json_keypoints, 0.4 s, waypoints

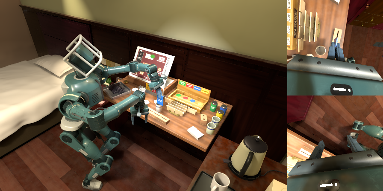R 454 -168 407, 0 0 -100, -94 -35 0, 74. L 576 42 478, 35 -25 -91, -58 -82 0, 4. Base. Camera 588 -1046 1239, -10 81 -57, 99 12 0
{"right": {"points": [453.8, -167.4, 527.0, 498.0, -151.5, 407.0, 409.9, -184.3, 407.0]}, "left": {"points": [534.9, 71.1, 586.5, 569.4, 31.9, 477.8, 583.2, 51.4, 477.8]}, "base": [0.0, 0.0, 0.000]}

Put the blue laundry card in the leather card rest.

{"right": {"points": [453.8, -167.4, 526.9, 498.0, -151.5, 406.9, 409.9, -184.3, 407.0]}, "left": {"points": [532.4, 66.2, 529.3, 567.7, 28.2, 420.6, 579.6, 44.7, 420.6]}, "base": [0.3, 0.0, 0.000]}
